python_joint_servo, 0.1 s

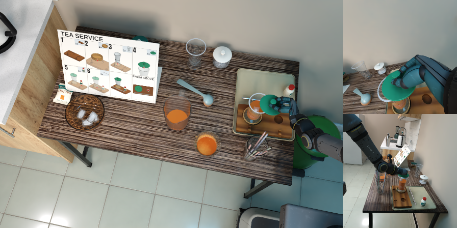R joints -18 29 8 117 -6 -29 72, 532 279 216, 26 82 -51, 94 -34 -7, 4, tips 13 27 105, 13 52 105, 6 37 57. Torso joints 563. Base. Camera -28 551 1363, 36 8 -93, 20 -98 -1
arm.servo_j([-0.315, 0.503, 0.144, 2.048, -0.097, -0.506, 1.265])
arm.gripper.move(0.004)
arm.move_thumb(0.013, 0.027, 0.105)
arm.move_index(0.013, 0.052, 0.105)
arm.move_middle(0.006, 0.037, 0.057)
torso.move(0.563)
base.move(0.000, 0.000, 0.000)

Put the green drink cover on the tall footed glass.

arm.servo_j([-0.392, 0.582, 0.117, 1.983, -0.001, -0.563, 1.190])
arm.gripper.move(0.000)
arm.move_thumb(0.014, 0.032, 0.104)
arm.move_index(0.013, 0.047, 0.104)
arm.move_middle(0.005, 0.037, 0.056)
